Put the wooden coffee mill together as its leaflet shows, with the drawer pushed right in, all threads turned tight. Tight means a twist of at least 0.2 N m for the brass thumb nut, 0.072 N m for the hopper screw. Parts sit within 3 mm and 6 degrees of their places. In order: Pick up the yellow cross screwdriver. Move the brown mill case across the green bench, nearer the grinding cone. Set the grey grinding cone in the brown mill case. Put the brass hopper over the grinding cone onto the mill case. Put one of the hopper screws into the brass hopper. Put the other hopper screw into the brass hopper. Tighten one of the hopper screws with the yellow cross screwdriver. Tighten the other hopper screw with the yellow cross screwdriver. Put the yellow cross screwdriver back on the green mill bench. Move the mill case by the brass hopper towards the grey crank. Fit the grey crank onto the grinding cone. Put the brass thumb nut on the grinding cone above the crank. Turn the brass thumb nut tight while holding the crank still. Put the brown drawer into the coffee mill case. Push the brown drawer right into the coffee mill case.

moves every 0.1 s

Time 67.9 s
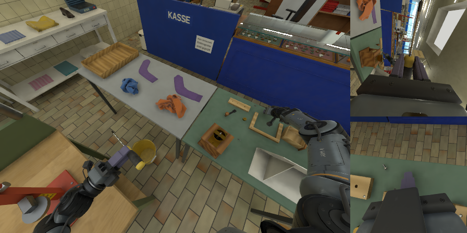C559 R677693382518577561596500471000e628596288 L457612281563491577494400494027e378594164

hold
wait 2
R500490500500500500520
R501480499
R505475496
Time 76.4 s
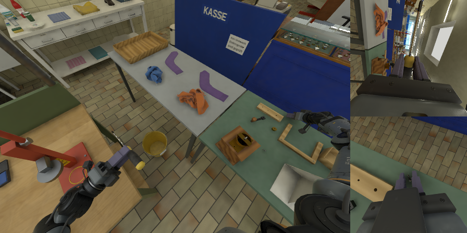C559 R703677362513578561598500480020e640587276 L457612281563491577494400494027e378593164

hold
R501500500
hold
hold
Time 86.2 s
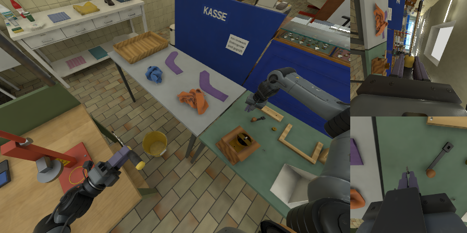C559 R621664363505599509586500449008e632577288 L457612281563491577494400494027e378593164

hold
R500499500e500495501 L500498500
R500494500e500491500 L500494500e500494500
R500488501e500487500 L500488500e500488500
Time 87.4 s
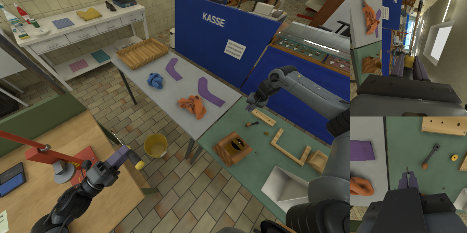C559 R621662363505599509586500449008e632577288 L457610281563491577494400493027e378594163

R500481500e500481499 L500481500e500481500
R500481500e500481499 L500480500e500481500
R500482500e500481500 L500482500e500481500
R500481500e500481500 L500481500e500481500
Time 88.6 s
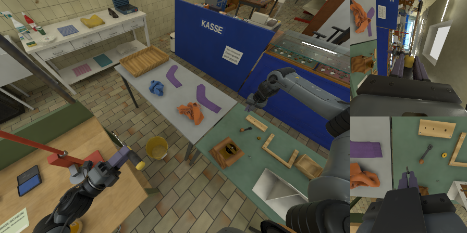C559 R621664363505599509586500449008e632576288 L457612281563491577494400493027e378593164

L500500500
hold
hold
R491503495501505507500
R482508488501510514500
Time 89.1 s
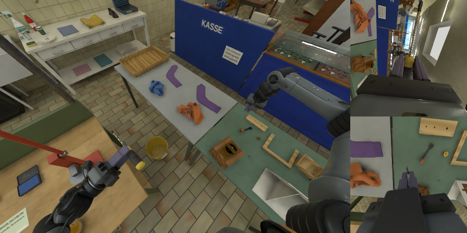C559 R620664363504600509586501448008e633576287 L457612281563491577494400494027e378593164

R478512479498512521500
R477514473494513527500
R481514467489511530500
R486513464485508530500
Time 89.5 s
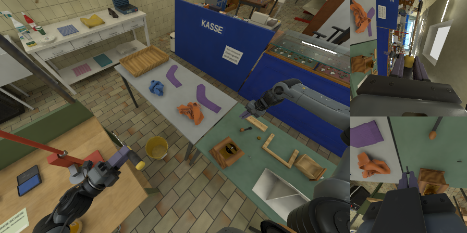C559 R610670351467594502567526431008e639576280 L457612281563491577494400494027e378593164

R490511462482506530500
R492509461480505529500
R494508462481504525500
R494507465481503522500e477522523
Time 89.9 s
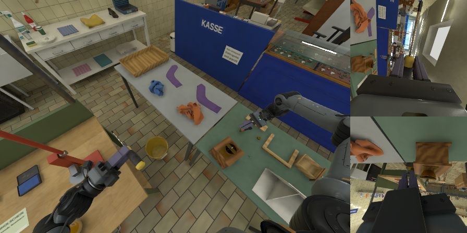C559 R607674336434574485551529419008e636582283 L457612281563491577494400494027e378593164

R491506465480502521500e469522528
R487503465480503520500e473521522
R486503464480504517500
R485503466481503513500
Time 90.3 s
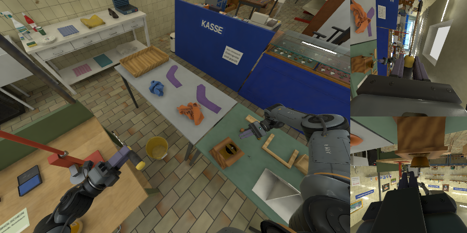C559 R602677318413539470538514409008e625592291 L457612281563491577494400493027e378594164

R486502474484503508500
R488502483489502505500
R492501490494501503500
hold
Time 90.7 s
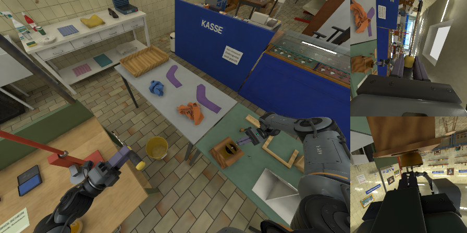C559 R597678309409526467535501406008e624596291 L457612280563491577494400494027e378594164

hold
hold
hold
hold
hold
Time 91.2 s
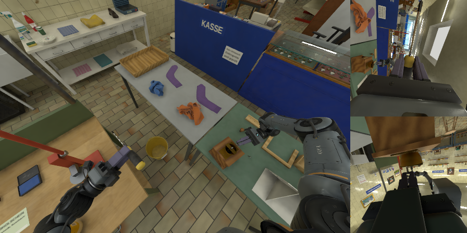C559 R597678309409526467535501406008e624596291 L457612281563491577494400494027e378593164

R500508500499500499500
R500515499e496512498
R499515499e498511497
R500511500e498509497
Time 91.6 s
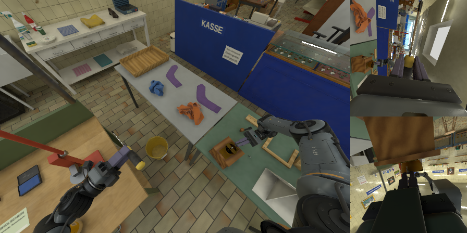C559 R597683309409526466535500406008e623599291 L457612280563491577494400494027e378593164

R500506501e499505499
hold
hold
hold
R500501500
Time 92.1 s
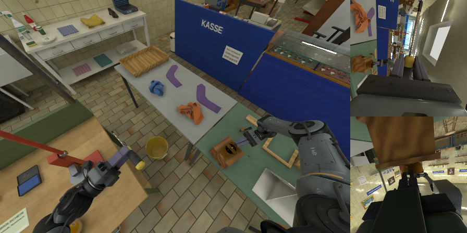C559 R597684309410526466535500406008e623600290 L457612281563491577494400494027e378593164

R500503500
R500505500
R500505500
R500505500
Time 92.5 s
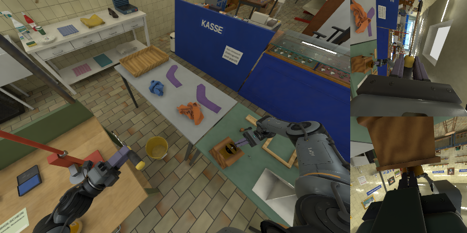C559 R597686309410526466535500406008e622602290 L457612281563491577494400494027e378593164

R500505500e500504497
R500506500e501503497
R501506500
R500504500
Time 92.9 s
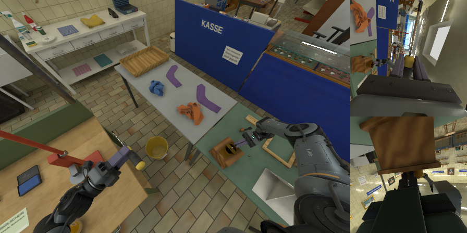C559 R597688309410526466535500406008e621604290 L457612281563491577494400494027e378593164

hold
R500500500
hold
hold
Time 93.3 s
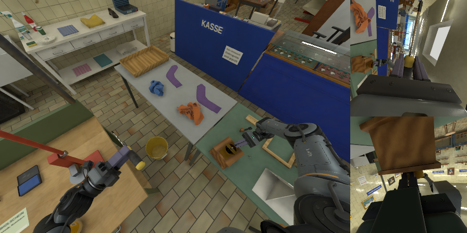C559 R597689309409526466535500406008e621604290 L457612281563491577494400494027e378593164

hold
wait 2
R500500500500500500510
R500500500500500500509
hold
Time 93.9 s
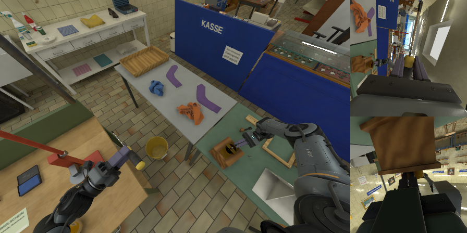C559 R597689309409526466535500406012e621604290 L457612281563491577494400494027e378593164

hold
hold
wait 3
R503497501
R506493502
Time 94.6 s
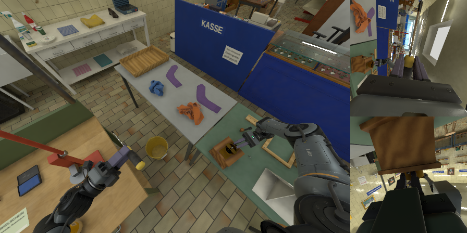C559 R598688309409526466535500406017e621604290 L457612281563491577494400494027e378593164

R508491503e508490498
R508491503e509490497
R509489503e509489497
R510487504e508488498
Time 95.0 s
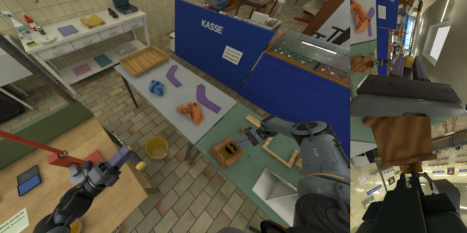C559 R601684311409526466535500406017e625599289 L457612281563491577494400494027e378593164

R509488503e507489498
R506491502e506491498
R503495501501500501500
hold
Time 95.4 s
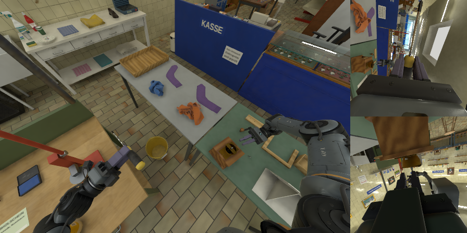C559 R604680312409526466535500406017e627596288 L457612281563491577494400493027e378593164

R500500500500500500500
hold
hold
R500497500 L500497500
R500492500e500492500 L500491500e500492500
